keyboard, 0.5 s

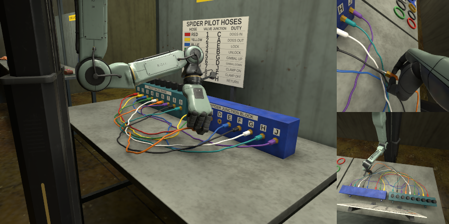R 96 328 851, -18 96 19, 30 24 -92, 3, tips 22 40 129, 24 70 131, 8 54 76, -13 52 67. Base. Camera 415, 0 29 96, 100 0 0

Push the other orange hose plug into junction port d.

> d33 f10 w100 i1 q11 l12 x3
